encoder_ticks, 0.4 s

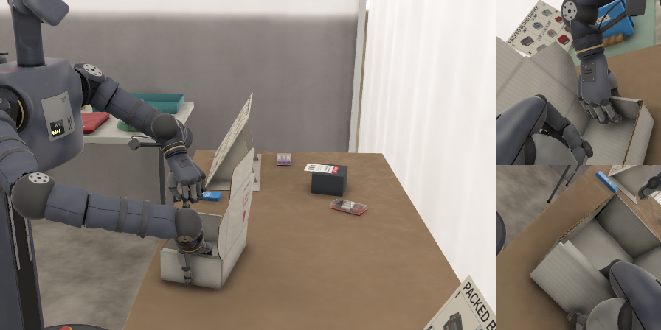R joints 69 37 -85 64 117 -69 -86, 565 -182 802, 0 0 -100, -20 98 0, 7, tips 15 46 122, 21 70 125, 4 67 124, -12 64 121, -27 68 109. L joints 56 15 -62 107 37 -81 36, 509 -64 934, 5 -4 -100, -79 61 -7, 0, tips 29 -52 82, 16 -56 127, 6 -43 77, -10 -40 66, -22 -39 60. Torso joints 677. Base. Camera 1026 -1304 1516, -26 91 -33, 96 27 1
2829,2464,1080,2774,3374,1266,1071,7,15,46,122,21,70,125,4,67,124,-12,64,121,-27,68,109,2690,2224,1339,3260,2467,1132,2457,0,29,-52,82,16,-56,127,6,-43,77,-10,-40,66,-22,-39,60,677,0,0,2048

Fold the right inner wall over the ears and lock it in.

2829,2465,1080,2776,3374,1267,1071,0,17,58,118,21,58,122,4,63,122,-12,62,120,-27,68,109,2701,2032,1239,3108,2265,1101,2673,0,23,-44,80,14,-51,125,6,-43,75,-10,-40,66,-22,-38,60,677,0,0,2048
